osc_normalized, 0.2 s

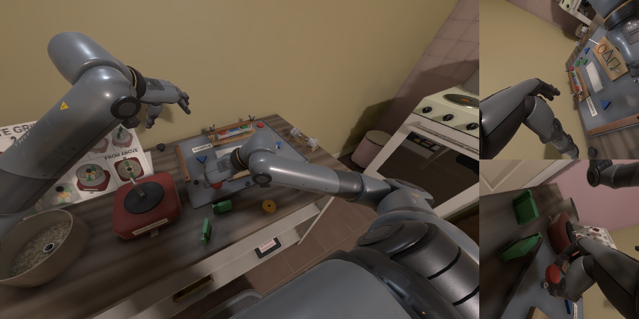R 473 -103 65, 47 5 -88, 5 100 8, 20, tips 16 21 123, 26 71 125, 6 44 69, -13 40 61. L 600 -21 266, 51 10 -86, -31 95 -8, 96, tips 17 13 122, 29 -106 123, 6 -107 125, -18 -107 121. Base. Camera 124 -34 508, 65 -29 -70, -41 -91 0

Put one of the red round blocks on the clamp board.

[0.053, -0.238, 0.032, 0.004, 0.000, -0.223, 0.88, 0.000, 0.000, 0.000, 0.000, 0.000, 0.000, 0.000, 0.000, -0.013, 0.000, 0.006, -0.006, 0.000, 0.000, 0.000, 0.000, 0.000, 0.000, -1.00, 0.000, 0.000, 0.000, 0.000, 0.000, 0.000, 0.000, 0.000, 0.000, 0.000, 0.000, 0.000, 0.000, 0.000, 0.000]
